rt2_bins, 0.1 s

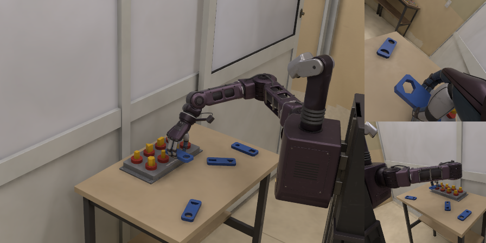R 483 -225 97, -1 -1 -100, 49 87 -1, 37, tips 13 13 105, 20 63 105, 5 63 105, -8 34 50, -18 34 45. Base. Camera 111 1399 1051, 20 -87 -44, -97 -24 5

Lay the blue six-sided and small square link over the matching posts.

0 147 129 128 127 128 132 186 128 128 128 128 128 128 128 128 128 128 128 128 128 128 128 128 128 128
